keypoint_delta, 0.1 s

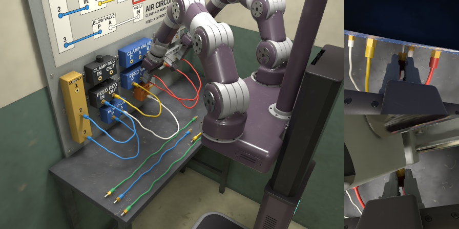R 60 669 1419, -44 89 8, 55 21 81, 13. L -93 668 1181, -31 93 21, 57 0 82, 13. Base. Camera 1693, 2 59 81, 100 -3 0

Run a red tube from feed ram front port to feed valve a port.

R497501503507502512493496491 L508500497491498492505498513 B500500500
